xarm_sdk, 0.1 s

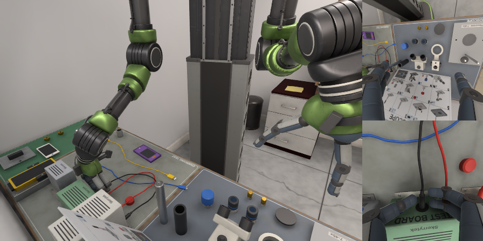R 381 -274 31, 5 10 -99, 15 98 10, 20, tips 0 -19 129, 12 18 131, -12 19 131. L 330 280 299, -5 -30 -95, 31 90 -30, 126, tips 0 75 145, 12 -74 147, -12 -74 147. Base. Camera 699 222 569, -78 -40 -48, -43 90 -5
right.set_servo_cartesian([381.3, -273.7, 31.2, 174.1, 2.0, 170.9])
right.set_gripper_position(134)
right.move_thumb(0.0, -18.8, 129.5)
right.move_index(11.5, 17.6, 130.5)
right.move_middle(-11.5, 18.7, 130.7)
left.set_servo_cartesian([330.0, 280.4, 298.9, -162.7, 2.8, 162.1])
left.set_gripper_position(850)
left.move_thumb(0.0, 75.2, 145.4)
left.move_index(11.5, -74.1, 146.5)
left.move_middle(-11.5, -74.1, 146.5)
base.move(0.0, 0.0, 0.0)

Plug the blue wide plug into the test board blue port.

right.set_servo_cartesian([380.3, -273.6, 31.5, 174.1, 2.0, 170.9])
right.set_gripper_position(123)
right.move_thumb(0.0, -19.1, 129.9)
right.move_index(11.5, 16.6, 130.5)
right.move_middle(-11.5, 17.5, 130.6)
left.set_servo_cartesian([329.8, 280.4, 299.0, -162.7, 2.8, 162.1])
base.move(-0.2, 0.0, 0.0)
